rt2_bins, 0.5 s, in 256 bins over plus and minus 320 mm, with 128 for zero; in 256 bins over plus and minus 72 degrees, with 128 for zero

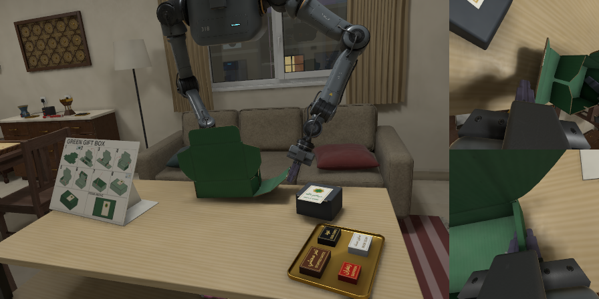R 341 -66 25, 57 5 -82, -1 -100 -7, 13. L 302 285 58, 34 -39 -85, 0 -91 42, 0. Base. Camera 1462 448 545, -90 -32 -29, -31 95 -10

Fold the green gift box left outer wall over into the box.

0 128 129 128 122 128 128 244 130 100 149 169 119 128 146 128 128 128
